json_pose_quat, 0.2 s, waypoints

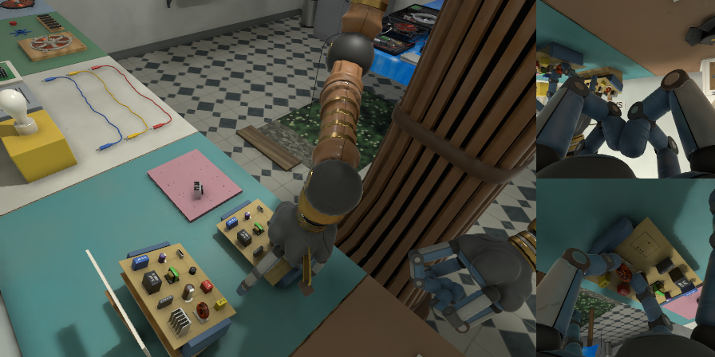R 492 46 61, -1 -25 -97, 18 -95 24, 24, tips 0 -22 179, 128 0 171, 0 21 179, -127 0 171. L 397 274 138, 73 -26 -63, -18 82 -54, 2, tips 0 9 97, 5 -5 106, 0 -13 125, -9 4 118. Base. Camera 756 315 652, -42 -58 -70, -84 53 6
{"right": {"position": [0.492, 0.046, 0.061], "rotation": [0.123, 0.988, 0.090, -0.018], "gripper": 0.024, "thumb": [0.000, -0.022, 0.179], "index": [0.128, 0.000, 0.171], "middle": [0.000, 0.021, 0.179], "ring": [-0.127, 0.000, 0.171]}, "left": {"position": [0.397, 0.274, 0.138], "rotation": [0.364, -0.195, 0.882, -0.227], "gripper": 0.002, "thumb": [0.000, 0.009, 0.097], "index": [0.005, -0.005, 0.106], "middle": [0.000, -0.013, 0.125], "ring": [-0.009, 0.004, 0.118]}, "base": [0.000, 0.000, 0.000]}

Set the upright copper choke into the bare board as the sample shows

{"right": {"position": [0.492, 0.046, 0.059], "gripper": 0.009, "thumb": [0.000, -0.018, 0.178], "middle": [0.000, 0.016, 0.177]}, "left": {"rotation": [0.365, -0.195, 0.882, -0.226], "gripper": 0.001, "thumb": [0.000, 0.012, 0.164], "index": [0.009, 0.000, 0.027], "middle": [0.001, -0.012, 0.026], "ring": [-0.011, -0.002, 0.024]}}
